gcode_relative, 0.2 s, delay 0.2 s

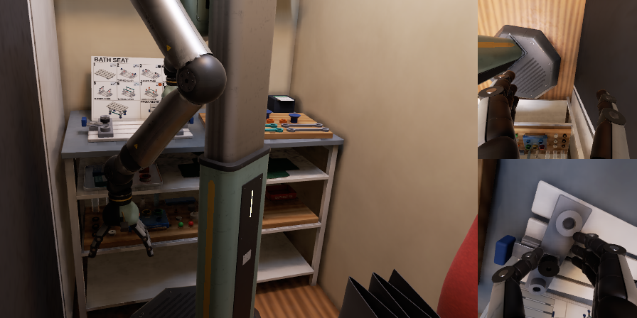R 396 -338 859, 0 -1 -100, 23 97 -1, 45, tips 0 -32 144, 23 33 147, 0 31 146, -23 31 146. L 75 251 671, 0 2 -100, 66 75 2, 126, tips 0 76 145, 23 -74 147, 0 -74 147, -23 -74 147. Base. Camera -645 889 1301, 47 -81 -35, -85 -52 6

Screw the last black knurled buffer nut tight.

T1 G91 G1 X1.0 Y0.5 Z0.3 A0.3 B0.4 C24.4 S33.7
T1 M100 (thumb) 0.0 1.1 -0.3
T1 M100 (index) 0.0 -1.3 -0.4
